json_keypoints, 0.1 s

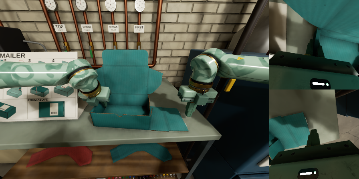R 591 -198 884, 2 0 -100, 0 -100 0, 0. L 621 192 884, 47 1 -88, 0 -100 -1, 9. Base. Head 5 28. Camera 279 8 1155, 88 8 -47, 9 -100 0
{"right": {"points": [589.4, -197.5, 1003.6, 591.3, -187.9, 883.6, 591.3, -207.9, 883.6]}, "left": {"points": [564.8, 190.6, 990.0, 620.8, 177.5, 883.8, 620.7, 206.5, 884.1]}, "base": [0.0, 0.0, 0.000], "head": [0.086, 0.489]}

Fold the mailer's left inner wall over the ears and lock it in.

{"right": {"points": [588.8, -197.5, 999.1, 590.8, -187.7, 879.1, 590.7, -208.2, 879.2]}, "left": {"points": [565.1, 190.1, 988.7, 621.3, 182.0, 882.5, 621.3, 202.1, 882.8]}, "base": [0.0, 0.1, 0.001]}
